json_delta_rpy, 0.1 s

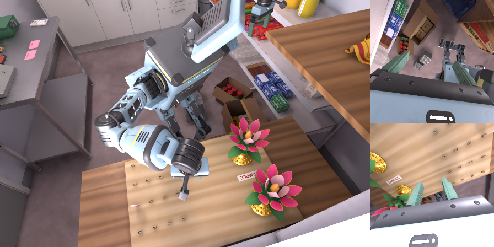R 525 -377 233, -11 8 -99, -63 -77 1, 46. L 213 363 341, 0 0 -100, 0 -100 0, 110. Base. Camera 737 -523 890, -49 34 -81, 65 76 -7

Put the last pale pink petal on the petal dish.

{"right": {"position": {"x": -11.7, "y": -23.4, "z": -8.1}, "rotation": {"roll": -0.2, "pitch": 0.3, "yaw": 1.5}}}
